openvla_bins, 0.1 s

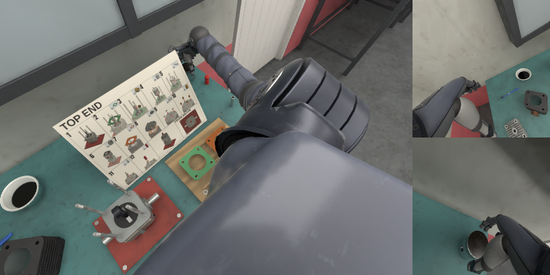R -86 -325 887, 0 48 88, -49 -77 42, 79, tips 15 0 125, 23 94 126, 6 94 125, -10 40 66, -21 39 60. L -545 261 96, 0 48 88, 83 49 -27, 96, tips 15 12 123, 21 -106 124, 4 -106 125, -13 -107 122, -28 -104 102. Base. Head -56 61. Camera 688, 0 -48 -88

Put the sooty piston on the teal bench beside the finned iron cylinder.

128 129 129 128 128 128 211 128 128 128 128 128 128 128 128 128 128 128 128 128 128 128 128 128 128 128 128 128 255 128 128 128 128 128 128 128 128 128 128 128 128 128 128 128 128 128 128 128 128
